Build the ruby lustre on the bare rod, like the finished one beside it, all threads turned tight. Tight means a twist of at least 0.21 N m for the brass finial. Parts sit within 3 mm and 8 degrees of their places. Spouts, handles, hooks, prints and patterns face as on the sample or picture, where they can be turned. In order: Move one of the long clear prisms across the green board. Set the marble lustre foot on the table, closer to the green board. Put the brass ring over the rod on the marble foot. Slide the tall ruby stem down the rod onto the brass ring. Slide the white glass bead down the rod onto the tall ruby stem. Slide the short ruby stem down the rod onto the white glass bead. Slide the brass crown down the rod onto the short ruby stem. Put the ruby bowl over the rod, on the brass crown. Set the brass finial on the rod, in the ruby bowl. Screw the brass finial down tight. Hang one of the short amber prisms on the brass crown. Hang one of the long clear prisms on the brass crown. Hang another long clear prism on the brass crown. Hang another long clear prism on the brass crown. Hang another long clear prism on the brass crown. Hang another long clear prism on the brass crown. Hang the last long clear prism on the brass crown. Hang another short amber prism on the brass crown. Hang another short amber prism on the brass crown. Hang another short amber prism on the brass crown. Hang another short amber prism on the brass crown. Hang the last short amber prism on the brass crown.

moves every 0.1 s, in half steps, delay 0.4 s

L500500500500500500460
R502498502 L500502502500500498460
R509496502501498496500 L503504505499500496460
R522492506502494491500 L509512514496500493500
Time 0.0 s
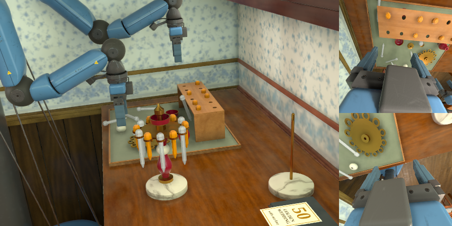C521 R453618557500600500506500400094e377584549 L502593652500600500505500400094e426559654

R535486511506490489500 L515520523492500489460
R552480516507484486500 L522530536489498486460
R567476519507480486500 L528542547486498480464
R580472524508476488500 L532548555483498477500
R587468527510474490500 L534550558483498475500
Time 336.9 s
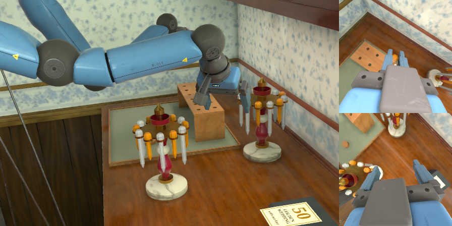C521 R532589491522584549591500459094e440542451 L532589627562567541555501417019e434580563

L526486397500514500500
L526486399498514500500
L526486399498514498500
L526486399500516498500
L526488397500516500500
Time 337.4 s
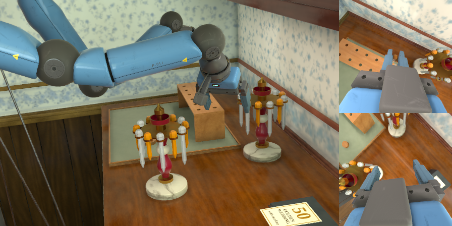C521 R532589491522584549591500459094e440542451 L539584599567567533544501410019e434583554

L526490399500516500500
L527494403500516500500
L526500409498516500500
L522506426498514498500
L517514443500512498500
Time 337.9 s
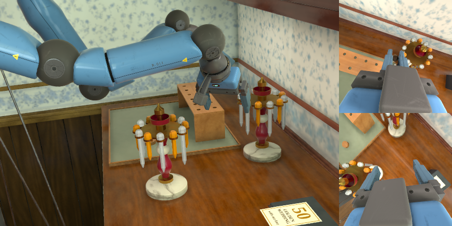C521 R532589491522584549591500459094e440542451 L546581570571567523530501405019e436583546

L509520465
L505518483500504500500
L501514494
L500510498
hold
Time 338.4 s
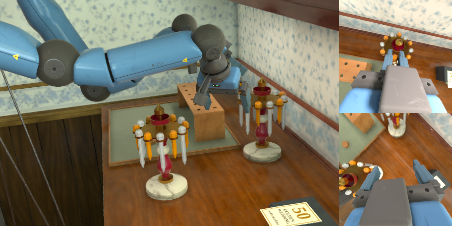C521 R532589491522584549591500459094e440542451 L552583549573566514518500402019e439582541

L498500500
hold
hold
hold
L500502500
L500504500
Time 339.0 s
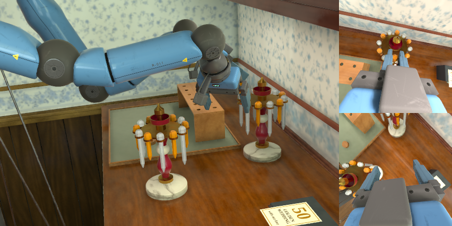C521 R532589491522584549591500459094e440542451 L553586548574566513517500401019e438582540

L498510500
L498516500
L498528500
L498540500
L498548500
L498552500
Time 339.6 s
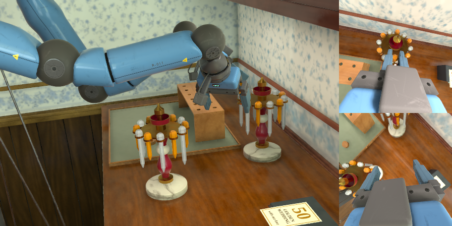C521 R532589491522584549591500459094e440542451 L553588548573567513517500401019e437583540

L500544500
L500532500
L498520500
L498508500500500500510
L500502500500500500505
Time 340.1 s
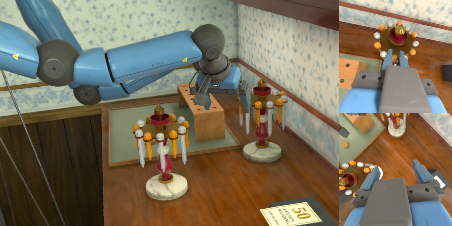C521 R532589491522584549591500459094e440542451 L552600548574567513517500401019e433584540

hold
hold
hold
hold
hold
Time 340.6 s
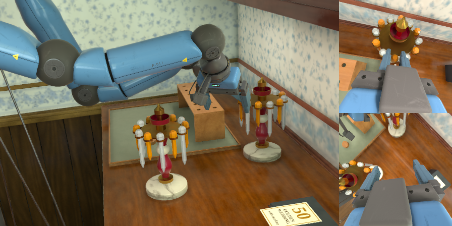C521 R532589491522584549591500459094e440542451 L553604548574566513517500401029e432585540

L498498500
hold
hold
hold
L496496499
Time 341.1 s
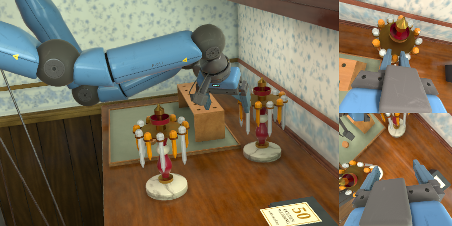C521 R532589491522584549591500459094e440542451 L553604548574566513517500401024e432585540

L491492498
L483484497
L475476497
L464468495
L454460495500500500540
L448454494500500500540
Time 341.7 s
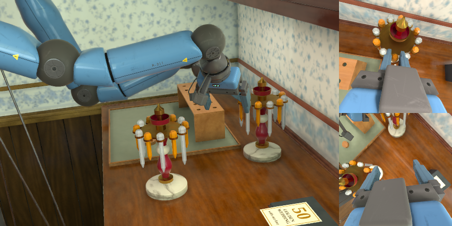C521 R532589491522584549591500459094e440542451 L552603548574566513517500401024e431585540

L446454495500500500540
L451460498500500500540
L461466500500500500540
L473478499500500500540
L484486499500500500533
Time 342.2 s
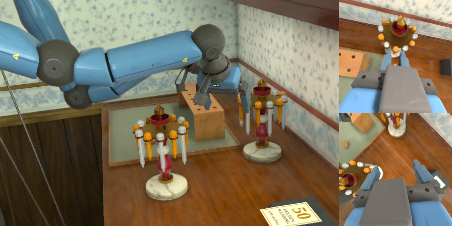C521 R532589491522584549591500459094e440542451 L541594547574566513517500401024e424587540

hold
hold
L500500500
hold
hold
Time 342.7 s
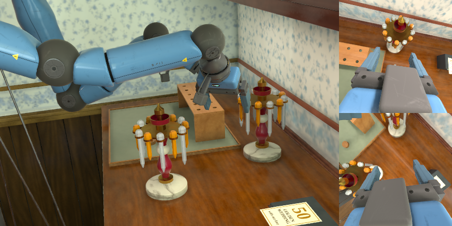C521 R532589491522584549591500459094e440542451 L531586546574566513517500401090e419588540

hold
hold
hold
hold
hold
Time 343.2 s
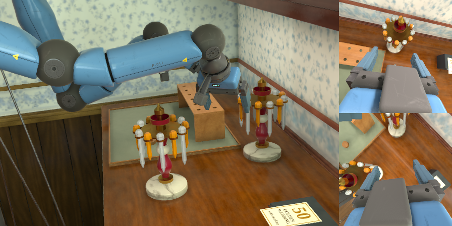C521 R532589491522584549591500459094e440542451 L531586546574566513517500401094e419588540

hold
hold
hold
hold
hold
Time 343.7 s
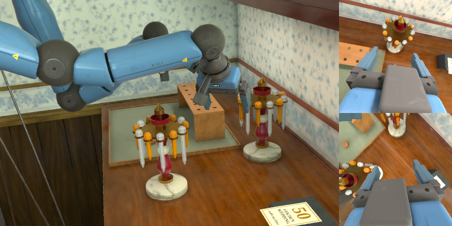C521 R532589491522584549591500459094e440542451 L531586546574566513517500401094e419588540

done
